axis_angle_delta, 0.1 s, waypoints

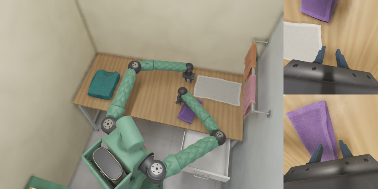R 765 65 894, 3 -12 -99, -26 96 -13, 53. L 963 173 971, 4 -8 -100, -37 92 -9, 35. Base. Camera -103 -501 2698, 31 44 -84, 72 -69 -10

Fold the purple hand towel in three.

right position: 1.3 0.0 -3.3; rotation: 0.96 -0.29 -0.07 0.3
left position: 0.0 0.0 0.0; rotation: -0.21 -0.05 -0.98 0.8
base: 0.0 0.0 0.0
